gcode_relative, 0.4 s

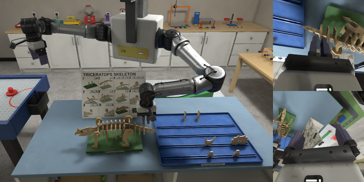R 463 -389 420, 0 0 -100, -40 -91 0, 94. L 449 207 159, 0 0 -100, 41 -91 0, 13. Base. Camera 1171 410 813, -80 -28 -53, -34 94 0

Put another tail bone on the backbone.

T2 G91 G1 X-8.9 Y77.7 Z2.0 A0.0 B0.0 C14.2 S24.0
